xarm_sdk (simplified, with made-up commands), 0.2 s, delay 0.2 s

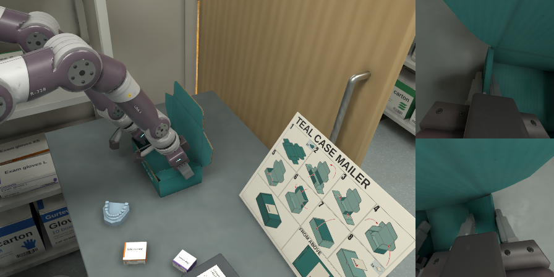R 596 -90 67, 40 7 -91, 2 -100 -7, 44. L 588 103 24, 61 3 -79, 1 -100 -2, 13. Base. Camera 266 -808 846, 38 67 -64, 89 -46 4
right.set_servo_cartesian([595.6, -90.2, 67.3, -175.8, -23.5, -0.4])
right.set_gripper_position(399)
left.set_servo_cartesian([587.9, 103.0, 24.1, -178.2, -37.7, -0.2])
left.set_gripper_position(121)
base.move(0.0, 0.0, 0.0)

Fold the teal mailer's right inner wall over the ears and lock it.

right.set_servo_cartesian([594.2, -93.8, 50.3, -173.9, -29.7, -2.0])
right.set_gripper_position(270)
left.set_servo_cartesian([587.4, 103.0, 12.5, -177.1, -38.2, -0.9])
left.set_gripper_position(41)
base.move(-0.1, 0.0, 0.0)
